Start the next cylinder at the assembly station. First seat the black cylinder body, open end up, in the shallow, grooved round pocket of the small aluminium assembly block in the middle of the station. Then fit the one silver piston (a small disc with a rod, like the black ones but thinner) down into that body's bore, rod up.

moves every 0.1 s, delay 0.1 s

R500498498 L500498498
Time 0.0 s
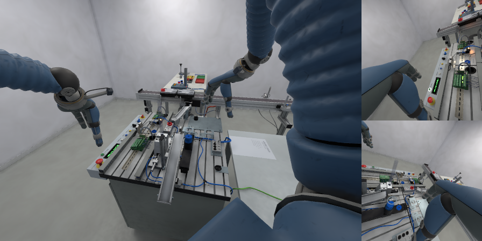C531 R553576417499600500446499584153t526483696i537667699m507668700r478668694e531448316 L400593388500600499554500416154t526517696i537333698m507332700r478331694e383480262

Ri499500500m500497500
Ri496500500m500469498r500484502
Ri493500499m501430477r500434490
Ri491500499m503413440r502406454
Rm503436432r504418417
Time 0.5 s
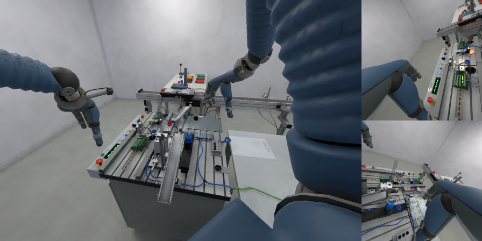C531 R553576417499600500446500584123t526483696i530667698m508598675r478603682e530448316 L400593388500600499554500416154t526517696i537333698m507332700r478331694e383480262

Rm503472450r504461425
Rr502492458
Rm500498490
Rm500500493r500500497
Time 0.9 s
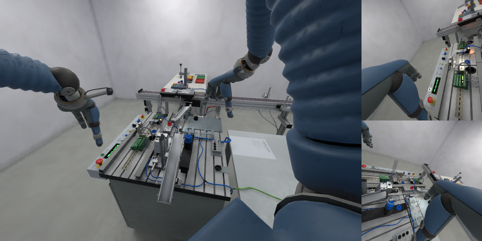C531 R553576417499600500446499584110t526482696i527667697m511570625r482564608e530448316 L400593388500600499554500416154t526517696i537333698m507332700r478331694e383480262

Rt500502501i500493502r500500499
R499502505501499500500t500510502i500483502
R497507514502498499500t500511502i500482502
R495516528503495498500t500511501i500487500
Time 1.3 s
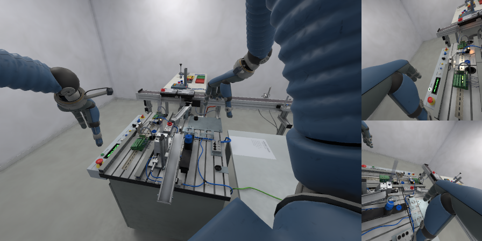C531 R552577419500600501445499584094t527491698i527651700m511570620r482564607e531449318 L400593388500600499555500416154t526517696i537333698m507332700r478331694e383480262

R493523540505493497500t500511500i500489500
R492529549507491497500t499510500i499488500
R490531553508489496500t499510500i499488500
R490532555510487496500t500510500i500488500
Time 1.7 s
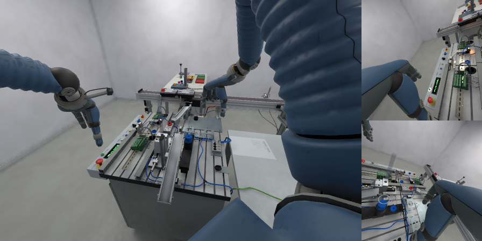C531 R551586435503600506437498578074t526503698i526637700m511570620r482564607e534457332 L400593388500600500555500416154t526517696i537333698m507332700r478331694e383480262

R489531555512486495500t500510500i500488500e517536547
R490531555513485495500t500510500i500488500e519537546
R491531555514484495500t500510500i500495500
R491532555514484495500t500510500i500496500
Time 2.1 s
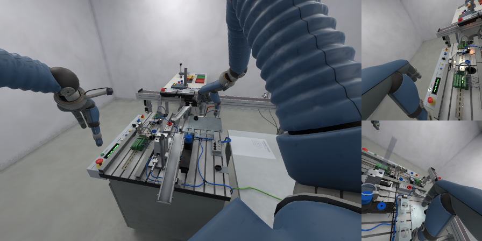C531 R548598455508598517424495564055t526515698i526623700m511570620r482564607e539469346 L400593388500600500555500416154t526517696i537333698m507332700r478331694e383480261

R491533555514484495500t500510500
R491533555514484495500t500510500
R491532555514484495500t500503499i500493499m500500499r500500499
R491532554513485496500i500499500m500501500r500500499
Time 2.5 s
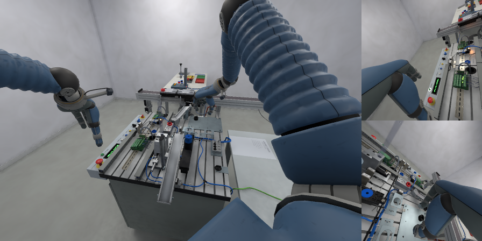C531 R545610475510595531412494547043t526527698i527621700m511570619r482564607e543485360 L400593388500600500555500416154t526517696i537333698m507332700r478331694e383480261

R492533554513486496500t500503500i500496500m500501500
R492535554512487497500t500503500i500502500m500500501r500500501
R493536553511489497500i500501500r500500501
R493535549509491498500
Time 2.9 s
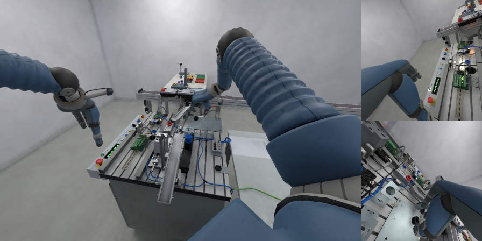C531 R543623495509591542405495532041t526528698i527620700m511570620r482564607e547507371 L400593388500600500555500416154t526517696i537333698m507332700r478331694e383480261

R493533543508494499500
R494528535
R495523526
R496514516
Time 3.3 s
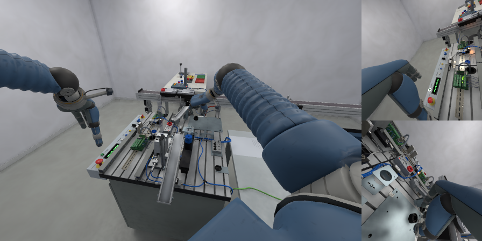C531 R541634508508589545404495526041t526529698i527621700m511570620r482564607e551531377 L400593387500600500554500416154t526517696i537333698m507332700r478331694e383480260

R498506507
hold
hold
hold
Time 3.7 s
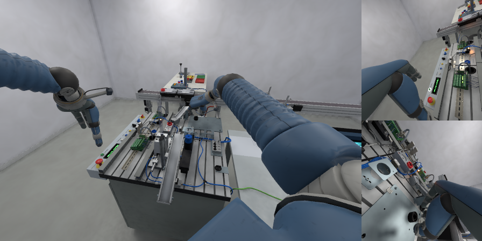C531 R541636511507588547404494526041t526529698i527621700m511570620r482564607e552536377 L400593387500600499554500416154t526517696i537333698m507332700r478331694e383480261

hold
R500504498t500504500i500496500
R500511499t500508500i500495500m500500499r500500499
R500519500t500504500i500497500m500501500r500500499
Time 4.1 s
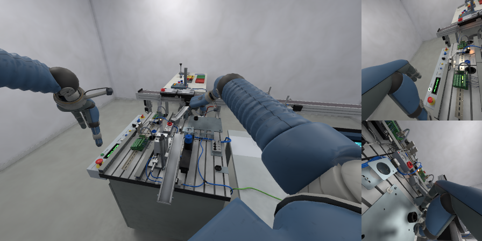C531 R541638512507588548404494526036t526532698i527618700m511570620r482564607e553538377 L400593387500600499555500416154t526517696i537333698m507332700r478331694e383480261

R499521500t500507499i500495499m500500499
R499518499t500499500i500499500m500500501r500500501 L500499498
R500514498r500500501
R500507497501500500500
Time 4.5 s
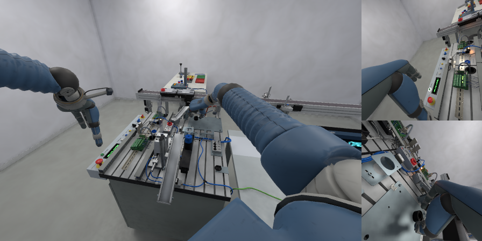C531 R540645513507588547404494526032t526535698i527616700m511570619r482564607e555547378 L400593387500600499554500416154t526517696i537333698m507332700r478331694e383480261

hold
hold
hold
hold
hold
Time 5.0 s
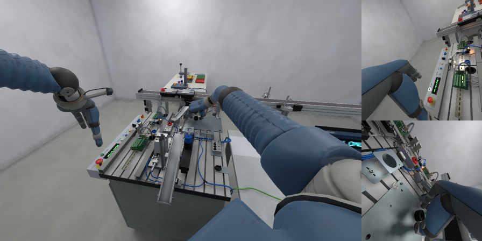C531 R540646513507588548404494526034t526534698i527617700m511570620r482564607e555549378 L400593387500600499554500416154t526517696i537333698m507332700r478331694e383480261

R502496494t500504500i500496500
R503495493t500505500i500495500
R503495493
Rt500504500i500495500
Rt500504500i500495500
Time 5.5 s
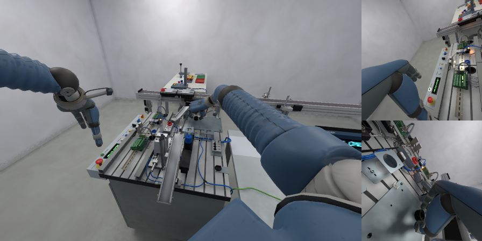C531 R541646513507587548404494526027t527538698i527613700m511570620r482564607e555547378 L400593387500600499554499416154t526517696i537333698m507332700r478331694e383480261

Ri500495500
Rt500503500i501495500
Rt500503500i501495500
Rt500503500i501495500
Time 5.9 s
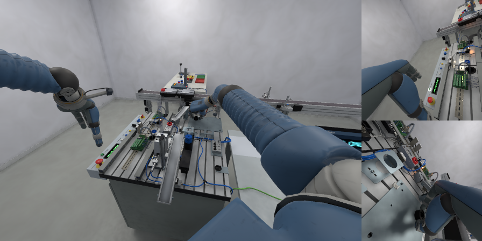C531 R541646513507588548404494526020t527542698i528607700m511570620r482564607e555547378 L400593387500600499554500416154t526517696i537333698m507332700r478331694e383480261

Rt500499500i499500500
Rt500503499i500496499m500500499r500500499
Rt501508498i501491498m500499495r500500495
R500497495t501513497i502487497
Rm500499495r500500495
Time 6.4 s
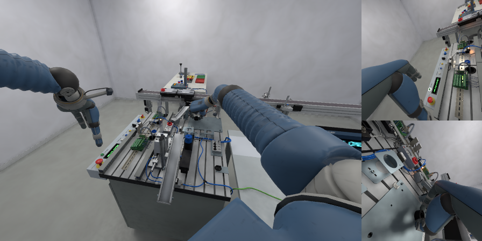C531 R541646512507588548404494526017t527543697i529604700m511569616r482565603e555547378 L400593387500600499554500416154t526517696i537333698m507332700r478331694e383480261

Rt500513498m500500495r500500495
Rm500500495
Rt501512498m500500495r500501495
Ri501488497m500500495r500501496
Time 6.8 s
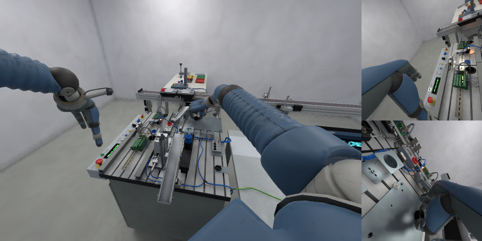C531 R541646512507588548404494526016t526544698i529604700m511569610r482565598e555547378 L400593387500600499554500416154t526517696i537333698m507332700r478331694e383480261

Rm500500495r500501496
Rm500500495r500501496
hold
Rm500501497r500502497
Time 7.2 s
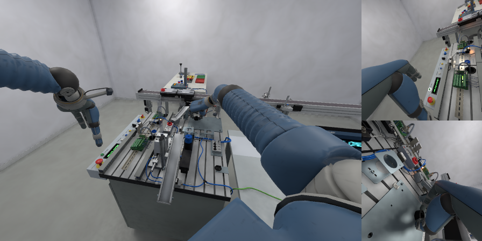C531 R541646512507588548404494526016t526544698i528604700m511569604r482566592e555547378 L400593387500600499554500416154t526517696i537333698m507332700r478331694e383480261

R501495494
R501494493m500502498r499502498
hold
hold
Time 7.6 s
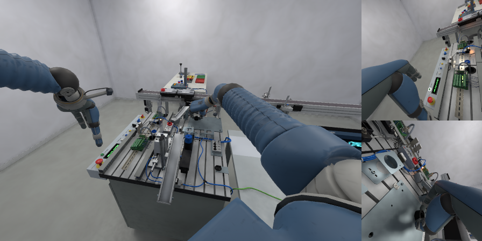C531 R541645512507587548404494526017t526544698i528604700m511571602r481569590e554545378 L400593387500600499554499416154t526517696i537333698m507332700r478331694e383480261

hold
hold
R500485496
R500472496
R500454497501498500500
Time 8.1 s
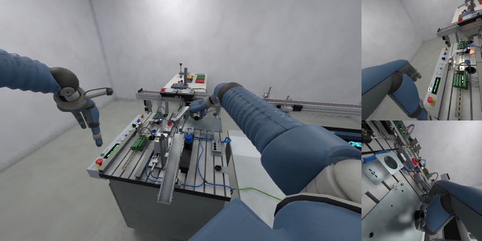C531 R541644512507587548404494526018t526544698i528604700m511571602r481569590e554541377 L400593387500600499554499416154t526517696i537333698m507332700r478331694e383480261

R499442495500496500500
R496436492500492500500
R488435487499489500500e507483498
R476449476499486499500
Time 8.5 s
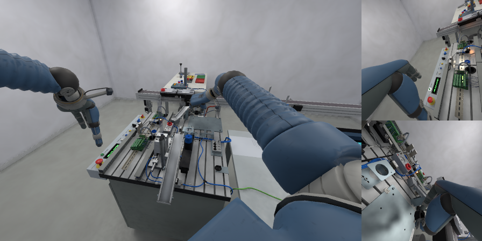C531 R540626511504587550402493520018t526544698i528604700m511571602r481569590e553528376 L400593387500600499554499416154t526517696i537333698m507332700r478331694e383480261

R462465467499485499500
R452481460499484499500
R447490457499484500500
R445495456498484500500
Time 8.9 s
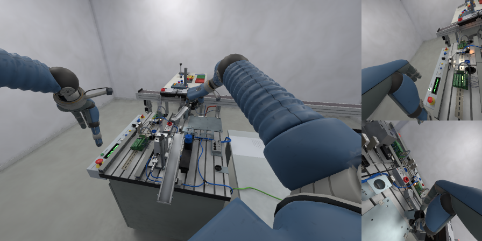C531 R527614502496586550400494502018t526544698i528604700m511571602r481569590e546514373 L400593387500600499554499416154t526517696i537333698m507332700r478331694e382480261

R445498456498486500500
R444498455498490500500e470488491
R443498455498494500500e467483486
R442499454e465482484
